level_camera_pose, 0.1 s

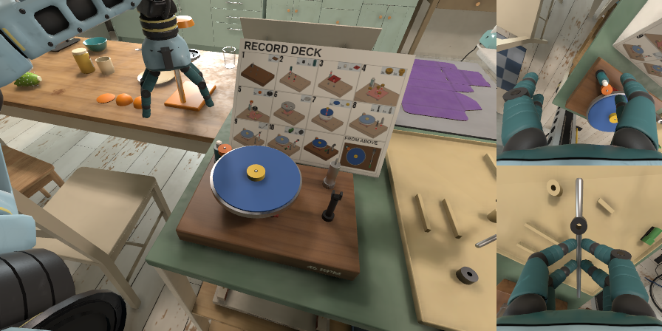R 490 391 229, 1 100 0, 37 0 -93, 2, tips 19 -9 130, 19 9 130, -19 9 130, -19 -10 130. L -152 280 461, 0 100 0, 95 1 31, 112, tips 19 66 131, 19 -66 131, -19 -66 131, -19 66 131. Base. Camera 491, 0 72 70, 100 0 0
R622598307501600500537500407002t500500500i500500500m500500500r500500500 L462570365500600500595501531112t500500500i500500500m500500500r500500500 B500500500

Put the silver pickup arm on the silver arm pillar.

R604594313500600500567500425000t500511495i500482491m500483491r500518491 L462570365500600500595500531112
